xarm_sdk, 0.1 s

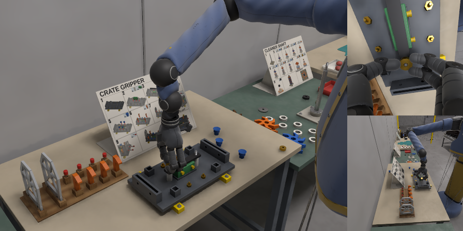R 617 -176 94, 0 0 -100, -71 70 0, 16, tips 0 -20 158, 15 18 160, -15 18 161. Base. Camera 273 826 919, 27 -82 -50, -95 -32 1
arm.set_servo_cartesian([616.9, -175.6, 94.4, -179.9, 0.1, -134.8])
arm.set_gripper_position(87)
arm.move_thumb(0.0, -20.4, 157.9)
arm.move_index(15.2, 17.6, 159.5)
arm.move_middle(-15.2, 17.8, 160.6)
base.move(0.0, 0.0, 0.0)

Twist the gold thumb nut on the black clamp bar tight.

arm.set_servo_cartesian([616.6, -174.8, 94.2, -180.0, 0.4, -158.7])
arm.set_gripper_position(4)
arm.move_thumb(0.0, -8.5, 151.0)
arm.move_index(15.2, 6.5, 153.5)
arm.move_middle(-15.2, 5.2, 153.9)
base.move(0.0, 0.1, 0.0)
